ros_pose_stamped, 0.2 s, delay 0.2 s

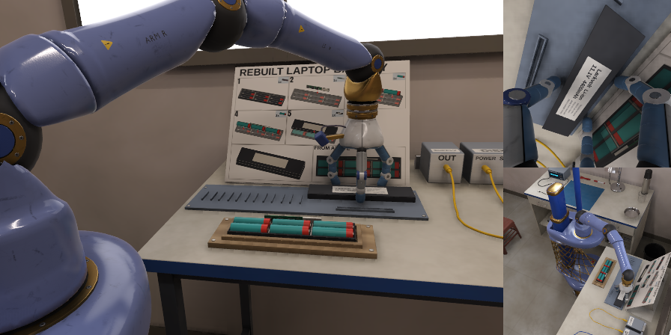R 589 -340 17, 1 0 -100, 100 4 1, 90, tips 0 -53 147, 46 27 146, -46 27 146. Base. Camera -195 -334 315, 91 27 -31, 26 -96 -5
pose: {position: {x: 0.5890, y: -0.3402, z: 0.0167}, orientation: {x: 0.691, y: 0.723, z: 0.003, w: 0.002}}
gripper: {position: 0.0904}
thumb: {thumb_x: 0.0000, thumb_y: -0.0527, thumb_z: 0.1465}
index: {index_x: 0.0464, index_y: 0.0268, index_z: 0.1461}
middle: {middle_x: -0.0460, middle_y: 0.0268, middle_z: 0.1462}
base: {forward: 0.0000, left: 0.0000, turn_left: 0.000}

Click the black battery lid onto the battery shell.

pose: {position: {x: 0.5893, y: -0.3404, z: 0.0147}, orientation: {x: 0.691, y: 0.723, z: 0.004, w: 0.003}}
gripper: {position: 0.0710}
thumb: {thumb_x: 0.0000, thumb_y: -0.0417, thumb_z: 0.1465}
index: {index_x: 0.0364, index_y: 0.0209, index_z: 0.1461}
middle: {middle_x: -0.0360, middle_y: 0.0208, middle_z: 0.1462}
